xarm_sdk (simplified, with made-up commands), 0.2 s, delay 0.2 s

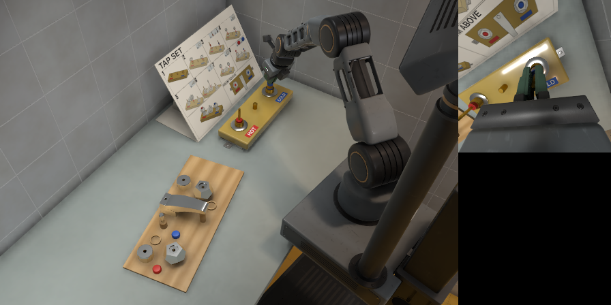R 591 -239 948, 37 -7 -93, -18 -98 0, 7. Base. Camera -149 724 1938, 46 -47 -76, -71 -70 0
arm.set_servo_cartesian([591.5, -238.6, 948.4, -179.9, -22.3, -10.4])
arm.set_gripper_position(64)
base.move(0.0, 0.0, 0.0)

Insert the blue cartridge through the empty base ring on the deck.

arm.set_servo_cartesian([591.7, -239.3, 926.7, -180.4, -22.1, -10.2])
arm.set_gripper_position(0)
